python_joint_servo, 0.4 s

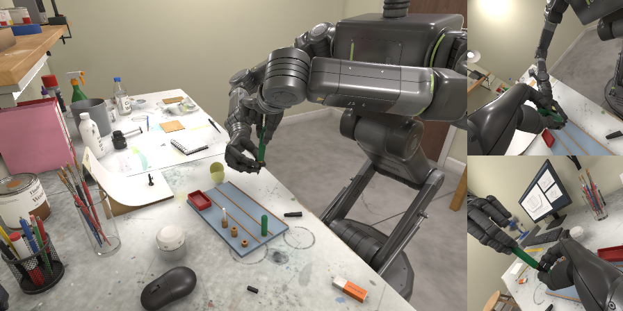R joints 54 44 -71 101 106 -6 35, 507 -7 142, -8 97 -22, 100 9 3, 5, tips 15 35 124, 23 57 125, 6 55 125, -10 43 56, -22 42 51. L joints 94 24 -82 68 134 -79 -78, 508 19 230, -3 -24 -97, 45 86 -22, 8, tips 16 -35 125, 24 -58 126, 7 -59 126, -10 -43 56, -22 -42 51. Torso joints 248. Base. Camera 898 478 511, -48 -73 -48, -82 57 -4
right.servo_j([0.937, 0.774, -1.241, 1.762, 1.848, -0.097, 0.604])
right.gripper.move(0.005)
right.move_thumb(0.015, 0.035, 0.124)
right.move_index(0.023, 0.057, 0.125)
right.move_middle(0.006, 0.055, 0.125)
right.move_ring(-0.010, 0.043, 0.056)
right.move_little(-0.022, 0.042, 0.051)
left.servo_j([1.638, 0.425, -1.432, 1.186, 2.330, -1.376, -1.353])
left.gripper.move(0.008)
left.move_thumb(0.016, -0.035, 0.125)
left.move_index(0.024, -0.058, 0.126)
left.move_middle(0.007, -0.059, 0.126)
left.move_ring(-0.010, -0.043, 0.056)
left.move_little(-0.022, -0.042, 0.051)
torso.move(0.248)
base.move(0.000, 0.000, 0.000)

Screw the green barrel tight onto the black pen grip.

right.servo_j([0.932, 0.772, -1.232, 1.760, 1.851, -0.103, 0.598])
right.gripper.move(0.000)
right.move_thumb(0.016, 0.060, 0.114)
right.move_index(0.022, 0.045, 0.120)
right.move_middle(0.006, 0.045, 0.119)
right.move_ring(-0.011, 0.043, 0.056)
left.servo_j([1.634, 0.364, -1.415, 1.089, 2.330, -1.497, -1.493])
left.gripper.move(0.000)
left.move_thumb(0.015, -0.049, 0.120)
left.move_index(0.022, -0.051, 0.123)
left.move_middle(0.006, -0.053, 0.123)
